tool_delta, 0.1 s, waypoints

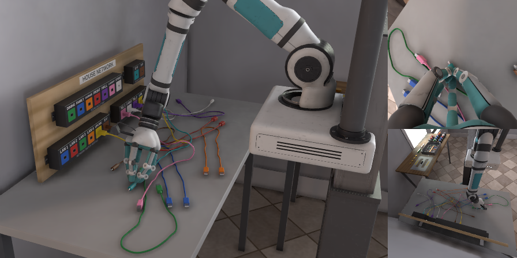R -160 675 1128, -23 83 -52, 33 56 75, 13, tips 0 -10 148, 7 0 149, 9 13 147, -10 14 147, -8 0 148. Base. Camera 707, 1 41 91, 100 -3 0

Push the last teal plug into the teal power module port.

R500492488496501500487t500508498i498499499m499498499r501499500l502498499 B500500500
